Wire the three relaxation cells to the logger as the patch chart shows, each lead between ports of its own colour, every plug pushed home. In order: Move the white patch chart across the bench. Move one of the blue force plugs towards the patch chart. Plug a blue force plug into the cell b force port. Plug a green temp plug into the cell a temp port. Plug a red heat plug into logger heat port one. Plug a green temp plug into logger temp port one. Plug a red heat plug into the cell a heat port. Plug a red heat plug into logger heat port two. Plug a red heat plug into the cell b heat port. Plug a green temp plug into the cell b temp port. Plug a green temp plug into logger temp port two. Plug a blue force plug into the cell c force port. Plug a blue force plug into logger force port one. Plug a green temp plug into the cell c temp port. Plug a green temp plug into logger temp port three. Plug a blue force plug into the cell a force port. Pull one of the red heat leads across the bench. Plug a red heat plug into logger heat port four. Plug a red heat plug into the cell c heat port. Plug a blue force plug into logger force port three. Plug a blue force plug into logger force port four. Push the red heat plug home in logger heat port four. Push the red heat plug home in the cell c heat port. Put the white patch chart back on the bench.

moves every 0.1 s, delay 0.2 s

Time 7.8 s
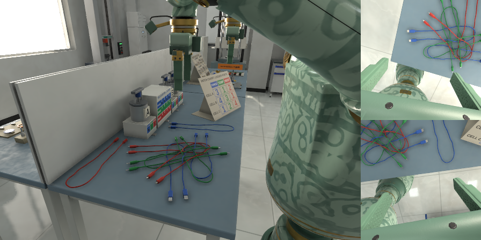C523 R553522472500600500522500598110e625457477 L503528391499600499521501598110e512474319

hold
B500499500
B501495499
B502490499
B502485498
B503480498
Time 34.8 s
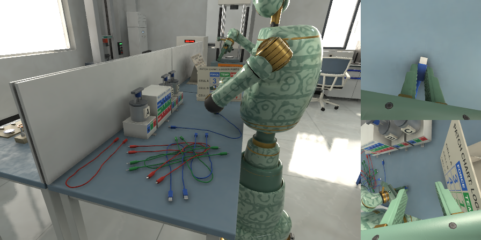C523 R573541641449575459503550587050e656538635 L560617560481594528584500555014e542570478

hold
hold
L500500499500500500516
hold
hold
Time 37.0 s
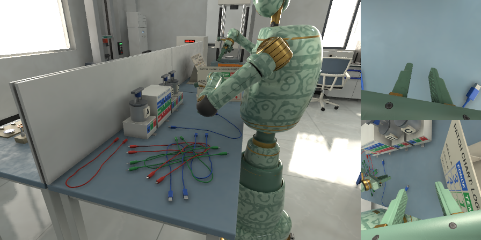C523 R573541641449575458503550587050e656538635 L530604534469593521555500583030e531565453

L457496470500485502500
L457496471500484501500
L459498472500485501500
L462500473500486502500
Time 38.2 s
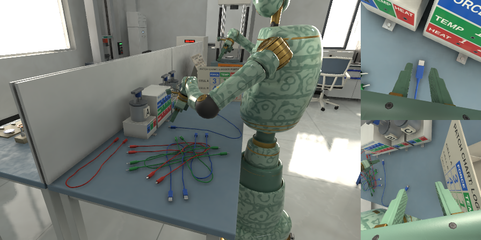C523 R573541641449575459503550587050e656538635 L492606506458591504511501599030e528559433

L501503500500499499497
L502507500500498499500
L503512501501498499500
L503515501501498499500
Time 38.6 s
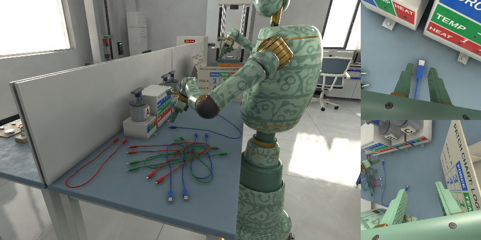C523 R573541641449575459503550587050e656538635 L492607507459591504510500600027e528559433

L503516501500498499500
L501515501e501503503
L501512500
L500509499
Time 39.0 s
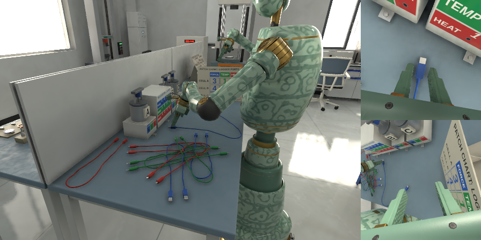C523 R573541641449575459503550587050e656538635 L493614507460592503507500600027e530561434

L501506499
L501503500
hold
hold
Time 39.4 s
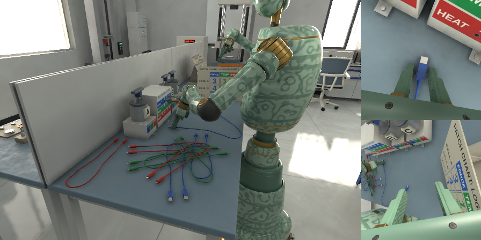C523 R573541640449575459503550587050e656538635 L493618507460592503507500600027e531562435

L500500500500500500473
hold
hold
hold
hold
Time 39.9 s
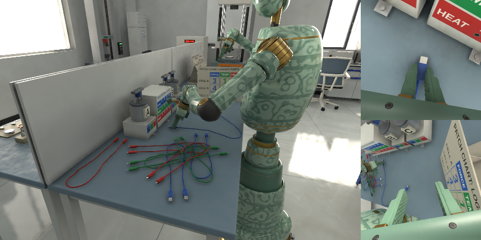C523 R573541640449575459503550587050e656538635 L493618507460591503507500600014e531562435

hold
L500496500
L500492500
L501484501
L502479504
L504477513500501500500
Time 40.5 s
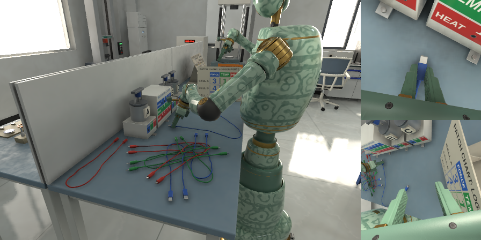C523 R573541641449575458503550587050e656538635 L493615507460591503507500600014e530562435

L508479523500503500500
L513485534500504500500
L516489543500505500500
L517491548500506500500
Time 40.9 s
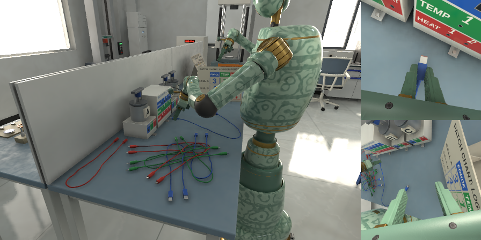C523 R573541640449575459503550587050e656538635 L496606514460591504510500600014e528560439

L518492550500507500500
L519493550501507500500
L518493550501506500500e503494544
L516494549501506500500
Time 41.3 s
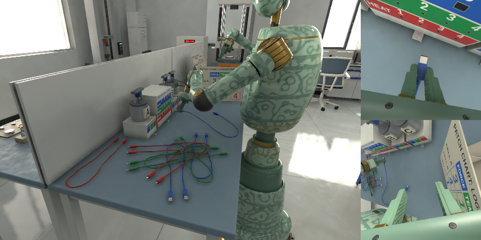C523 R573541641449575459503550587050e656538635 L503603535461592507519500598014e527561457

L514496546501506500500
L507502536501505500500
L499508527
L490513517501502500500
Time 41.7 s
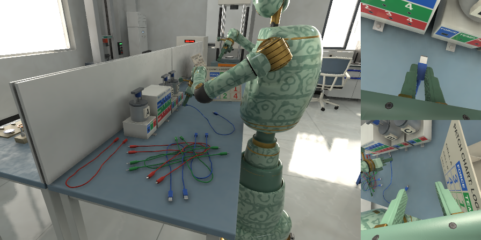C523 R573541641449575459503550587050e656538635 L509601556462592511527500596014e530558476

L486515510
L486512505
L489507503
L493503501
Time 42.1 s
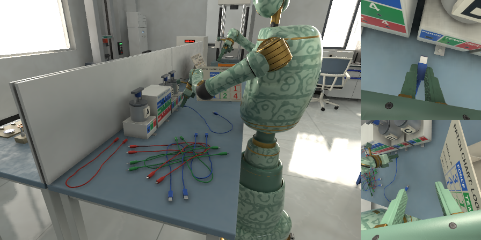C523 R573541641449575459503550587050e656538635 L505607563462592512529500596014e532556484

L496501500
hold
hold
hold
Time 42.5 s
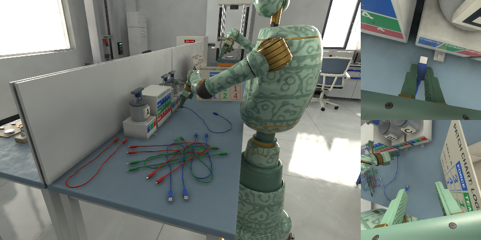C523 R573541641449575459503550587050e656538635 L502608564462592513530499596014e532556485

L499499500
L497499501
L495499502499500500500
L494500503
L494500503499501501500
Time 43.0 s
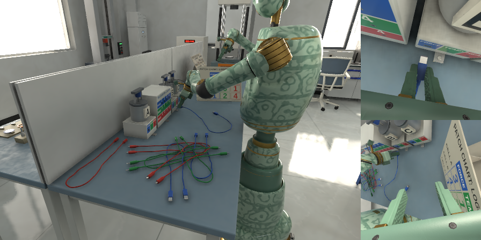C523 R573541641449575459503550587050e656538635 L501608564462592512529500596014e532555485

L494499502
L495499502
L496499501
L496499501
